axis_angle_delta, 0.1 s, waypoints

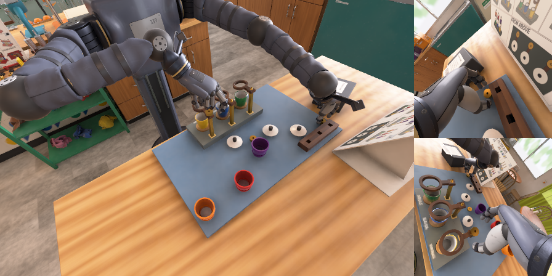R 484 -23 188, 0 0 -100, 81 59 0, 62, tips 15 9 124, 24 86 126, 6 86 125, -10 41 64, -22 40 58. L 698 344 39, 0 0 -100, 0 -100 0, 36, tips 15 -21 124, 24 -72 125, 6 -72 126, -10 -40 66, -21 -39 60. Base. Camera 860 -269 589, -54 32 -78, 61 78 -10

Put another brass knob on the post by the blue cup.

right position: 5.0 -4.7 0.5; rotation: -0.38 0.05 -0.93 0.5; gripper: 7.1; thumb: 0.0 -0.5 0.0; index: 0.0 0.4 0.0; middle: 0.0 0.4 0.0; ring: 0.0 0.0 0.1; little: 0.0 0.0 0.0
left position: 0.0 0.0 -1.0; rotation: 0.18 -0.83 0.52 0.1; gripper: 1.3; thumb: 0.0 -1.3 0.0; index: 0.0 1.2 0.1; middle: 0.0 1.2 0.0; ring: 0.0 0.0 0.0; little: 0.0 0.0 0.0
base: 0.0 0.0 0.0
